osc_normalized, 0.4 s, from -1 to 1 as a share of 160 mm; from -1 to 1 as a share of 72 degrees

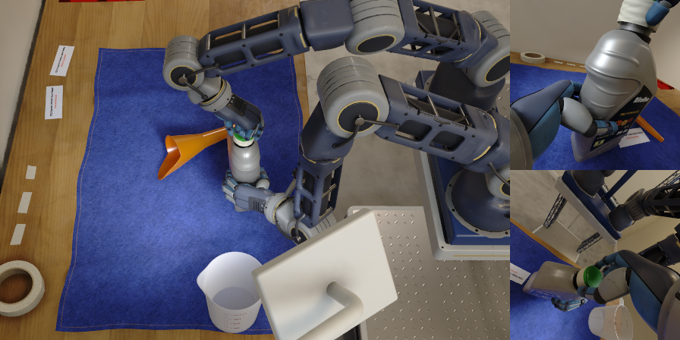R 690 22 246, -1 -1 -100, -97 23 0, 21, tips 15 18 104, 15 64 105, 6 38 53, -9 36 47. L 680 29 108, 10 -90 -43, -99 -11 1, 53, tips 17 -7 104, 19 -72 105, 4 -72 105, -12 -72 102. Camera 732 769 1250, -5 -55 -83, -100 2 5

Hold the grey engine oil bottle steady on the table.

[0.001, 0.000, 0.058, 0.001, -0.004, 0.029, 0.86, 0.000, 0.000, 0.000, 0.000, 0.000, 0.000, 0.000, 0.000, 0.000, 0.000, 0.000, 0.000, 0.000, -0.002, 0.000, 0.000, 0.000, 0.000, 0.05, 0.000, 0.000, 0.000, 0.000, 0.000, 0.000, 0.000, 0.000, 0.000, 0.000, 0.000, 0.000]
